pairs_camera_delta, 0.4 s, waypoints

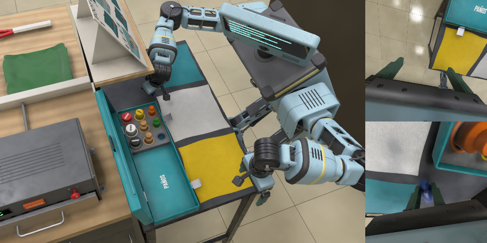R -141 -132 1582, -28 29 92, -70 59 -40, 26. L 218 204 1140, -5 56 83, -35 -79 51, 110. Base. Camera 1278, 5 -56 -83

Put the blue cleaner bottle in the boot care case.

R: position x=+19 y=-10 z=+0 rotation rx=+5.0 ry=-7.1 rz=-12.7 grip=-6 | L: position x=+0 y=+0 z=+0 | base forward=+0 left=-1 turn_left=+0.0
